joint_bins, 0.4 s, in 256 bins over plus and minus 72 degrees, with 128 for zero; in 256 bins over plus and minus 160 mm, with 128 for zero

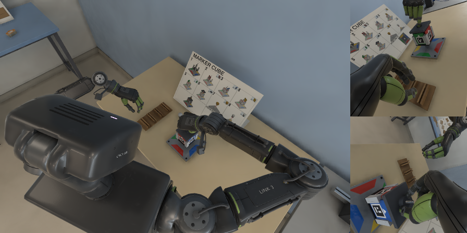R joints 85 53 -98 124 77 -40 -25, 403 -83 149, 33 2 -94, -4 100 1, 9, tips 17 29 124, 16 63 125, 7 45 63, -10 43 56, -22 42 51. L joints 40 60 -45 102 108 -64 -43, 421 197 131, -13 -26 -96, -35 91 -20, 13, tips 15 -33 124, 23 -61 126, 6 -61 125, -10 -40 66, -21 -39 60. Torso joints 465. Base. Camera -8 -198 907, 50 21 -84, 37 -93 -1

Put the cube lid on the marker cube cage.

126 128 127 127 125 129 128 0 128 128 128 128 128 128 128 128 128 128 128 128 128 128 128 128 128 128 128 128 128 128 36 128 128 128 128 128 128 128 128 128 128 128 128 128 128 128 128 128 128 128
